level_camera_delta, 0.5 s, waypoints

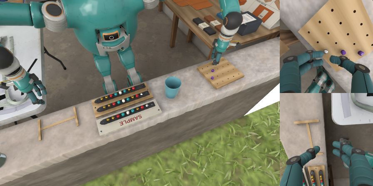R -462 556 380, 1 100 1, -35 -1 94, 33, tips 0 -25 145, 12 24 146, -12 24 147. L 379 632 642, 0 100 1, -29 1 -96, 14, tips 0 16 129, 12 -14 131, -12 -15 131. Base. Camera 679, -4 82 57, 100 5 0

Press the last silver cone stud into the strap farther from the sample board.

R500500499500500500501t500499500i500499500m500500500 L502514500500500500501t500500500i500500500m500500499 B499500500
